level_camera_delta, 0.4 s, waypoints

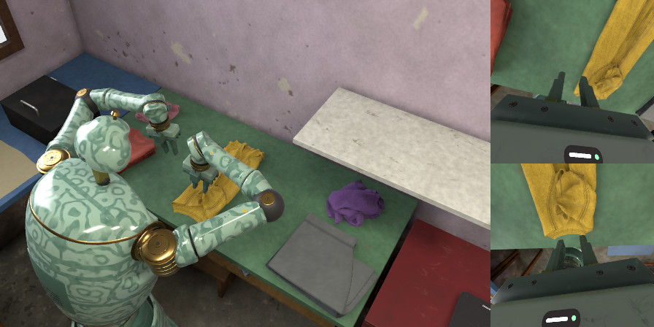R -157 1151 997, -9 99 6, 88 11 -46, 29. L -277 1144 1168, 15 99 -1, 91 -14 -38, 28. Base. Camera 1296, 0 72 69, 100 0 0

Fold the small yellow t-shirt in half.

R530553472501509502500 L521558395496520504499 B500500500
